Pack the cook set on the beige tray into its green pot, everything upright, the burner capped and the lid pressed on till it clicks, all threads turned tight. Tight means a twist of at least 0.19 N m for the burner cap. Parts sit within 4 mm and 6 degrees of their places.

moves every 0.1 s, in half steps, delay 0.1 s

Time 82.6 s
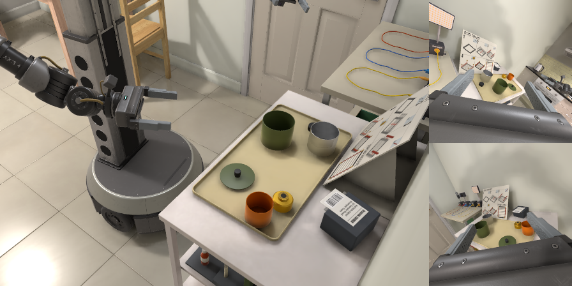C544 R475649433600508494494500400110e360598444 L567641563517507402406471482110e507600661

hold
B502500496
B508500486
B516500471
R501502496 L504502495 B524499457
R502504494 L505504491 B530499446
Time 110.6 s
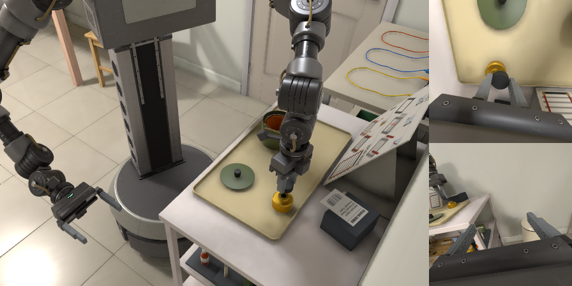C544 R429708390581508442442500418110e337657460 L547698411500600500573500568035e555606465

L499512494
hold
hold
hold
L500508500502500501500
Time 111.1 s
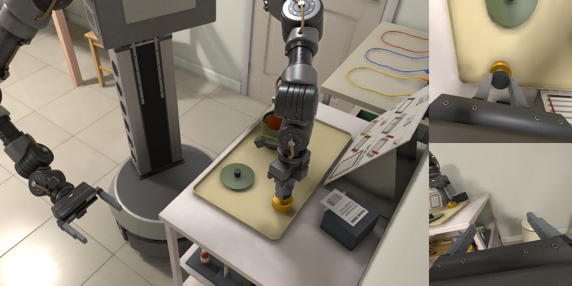C544 R429708390581508442442500418110e337657460 L546700409501600500572500570035e553607465

L500516500
L499520502
L500516500
L500514500
L500514500500504500500
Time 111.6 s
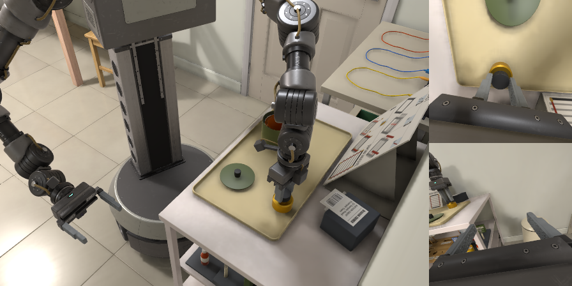C544 R429708391581508442442500418110e337657460 L546703409500600500572500570035e551609464

L499516502500530500500
L500516500500562500500e500490497
L499516502500590500500
L499516502500610500500
L499516502500620500500
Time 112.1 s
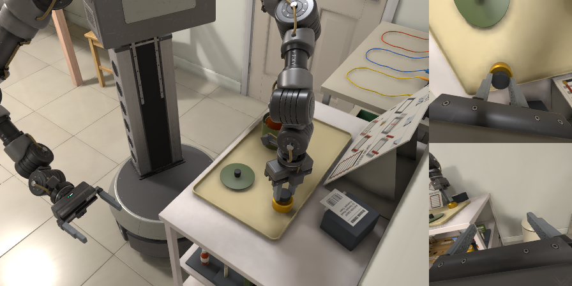C544 R428708391581508442442500418110e337657460 L546703409500600500598500520035e551606463

L499516502500620500500
L499516502500622500500e497500498
L499516502500620500500e498510499
L499516502502622501500e494512501
L499516502500622500500e498512499
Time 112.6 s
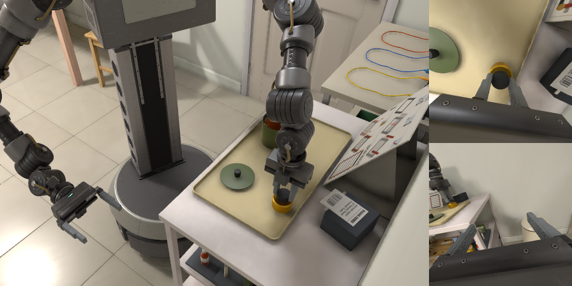C544 R428708391581508442442500418110e337657460 L546704409500600500567500426035e550604463

L498516503500622500500e500510500
L498516503502622501500e497508500
L499516504502622501500e499508502
L499516504500620500500e502506501
L499516504502620501500e498510503
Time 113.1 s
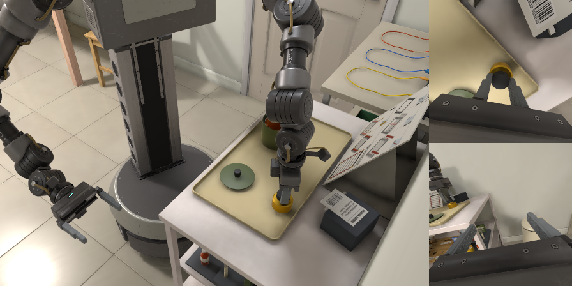C544 R428708391581508442442500418110e337657460 L546704409500600500471500404035e551603463

L499516504502622501500e497510500
L499516504502622501500e497508500
L499516504502620501500e497508500
L499516504500620500500e502510501
L501516506500622500500e503512502
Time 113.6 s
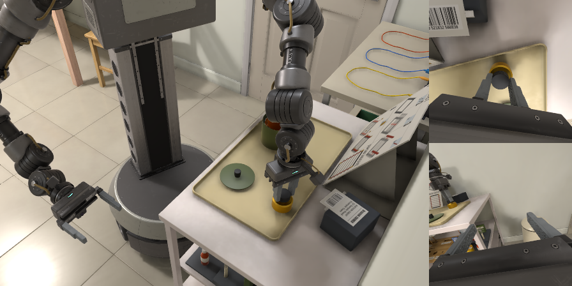C544 R428708391581508442442500418110e337657460 L546704409500600500403500477035e551603463

L502516504502622501500e499512502
L502516504502622501500e497512498
L500516503500622500500e498506499
L502516504500622500500e500508500
L502516504500620500500e498510499
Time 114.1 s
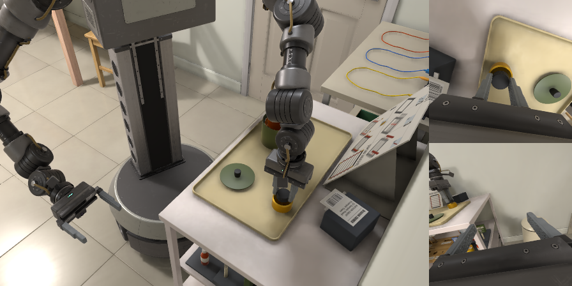C544 R428708391581508442442500418110e337657460 L546704409500600500431500573035e551603463

L503516502500618500500e498512499
L503516502500606500500e497506498
R501498498 L502514501501586498500e494498498
R501484498 L502498501501552498500
R504466501500500500468 L503482502500520500500
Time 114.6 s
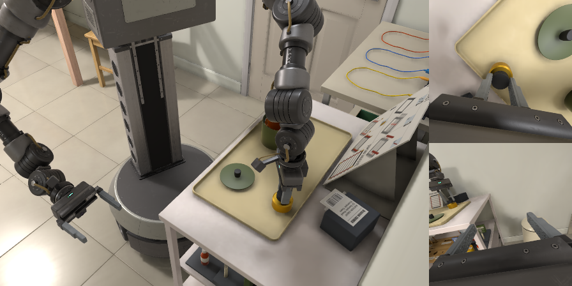C544 R428707391581508442442500418110e336657460 L546704409500600500503500600035e550602463

R517448511500496500500 L502468504500494500500
R534444525500492500500 L500462510500474500500
R559456545500484500500 L500468526500450500500
R581474559500478500500 L503474541502428501500
R593484569499476502500 L505474555502408501500
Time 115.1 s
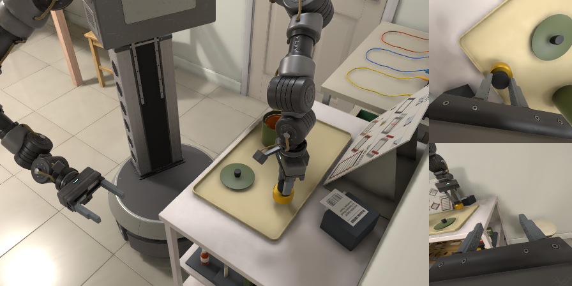C544 R439696398586509450450500413078e334653457 L546697414500600500474500596035e559596466

R599484574499474502500 L506470566500392500500
R597484574500474500500 L504468572500384500500
R598484576502472501500 L503468574500382500500e567500551
R598484576502472501500 L504468572502380501500e556486545
R598484573499472502500 L504468572502380501500e550480543
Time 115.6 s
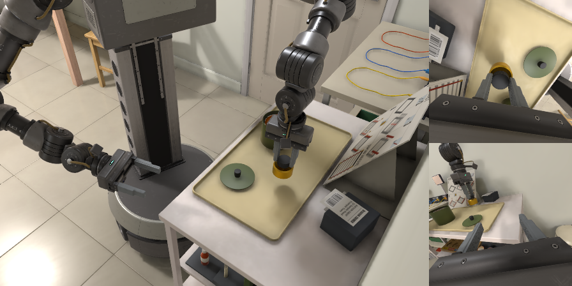C544 R462693415595509469469500405078e340658454 L547690429500600500409500542035e574596476

R597486574499474502500 L504468572502380501500e548476543
R597486574500474503500e533526488 L504470572500382500500e537464540
R597484577502472501500e569532478 L503470574501380498500e536466541
R597484574500472500500 L503472574502380501500e532462541
R597486574500474500500 L503480577502380501500e532474543
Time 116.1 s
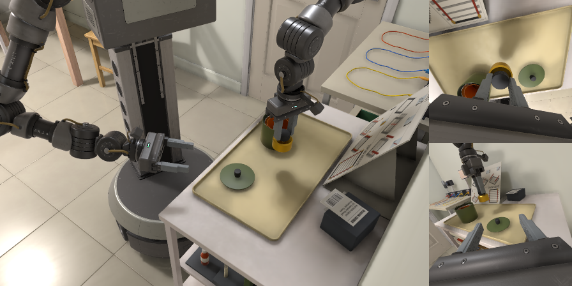C544 R489689435599510494494500400078e359668448 L549681449500600500424500435035e587587489

R595484573500474503500e584528478 L504482575502382501500e532484543
R594484575500474503500e591520478 L503486577502382501500e529480541
R595484573502474501500 L504488575502380501500e526476541
R594486575502474501500 L504492575502380501500e523488541
R594484575499474502500 L503494567503382500500
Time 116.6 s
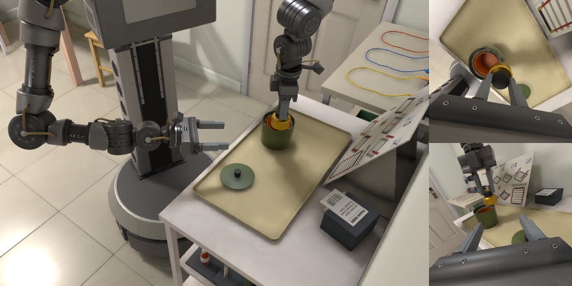C544 R514685454598511516516500401078e382674443 L550678468500600499518500402035e594583500

R594484572499474502500 L502496545503382500500
R593488569500476500500 L501498524500382500500
R595496560502482501500 L501498508500382500500e504500508
R599504553500488503500 L499500504500382500500
R587508541 L500498500502386501500
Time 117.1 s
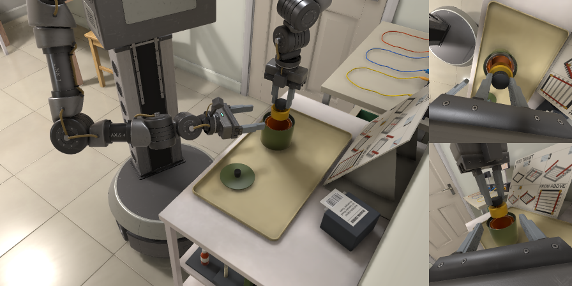C544 R538683470594512533533500406078e410675442 L550677475500600500593500464035e597584505

R572506529 L500500500502396501500
R552506521500500500500 L498500499500416500500e500496497
R540502514e541494520 L498498499500440500500
R527500508e526500513 L498498499500464500500
R516502505e515504507 L499500502500478500500
